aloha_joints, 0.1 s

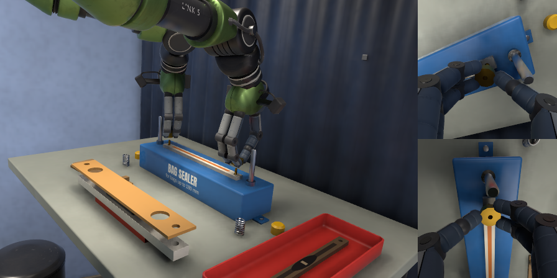R joints -13 11 72 -8 -45 -167, 572 -119 104, -5 0 -100, -100 -7 5, 13, tips 0 -14 144, 12 15 146, -12 16 146. L joints -20 20 59 -38 -76 -90, 571 107 104, -3 -4 -100, 48 88 -5, 14, tips 0 16 144, 12 -15 146, -12 -15 146. Torso joints 835. Base. Camera 83 -554 313, 66 71 -26, 74 -67 7
[-0.348, 0.343, 1.028, -0.669, -1.322, -1.569, 0.11, 0.000, 0.016, 0.144, 0.012, -0.015, 0.146, -0.012, -0.015, 0.146, -0.224, 0.185, 1.248, -0.133, -0.789, -2.921, 0.11, 0.000, -0.014, 0.144, 0.012, 0.015, 0.146, -0.012, 0.016, 0.146, 0.835, 0.000, 0.000, 0.000]

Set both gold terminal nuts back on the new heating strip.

[-0.347, 0.344, 1.023, -0.669, -1.318, -1.567, 0.00, 0.000, 0.002, 0.139, 0.012, -0.004, 0.142, -0.012, -0.004, 0.142, -0.224, 0.182, 1.249, -0.133, -0.788, -2.920, 0.00, 0.000, -0.002, 0.139, 0.012, 0.005, 0.143, -0.012, 0.004, 0.141, 0.835, 0.000, 0.000, 0.000]
